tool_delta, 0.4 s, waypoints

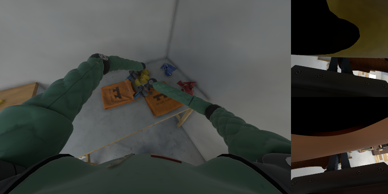R -98 720 529, -76 56 -34, 41 0 -91, 9. L -199 720 758, -76 56 -34, 41 0 -91, 10. Base. Head 0 53. Camera 1554, 0 80 60, 100 0 0

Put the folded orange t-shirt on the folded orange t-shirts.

R515500471500514500509 L515500472500514500507 B500500500 E500500
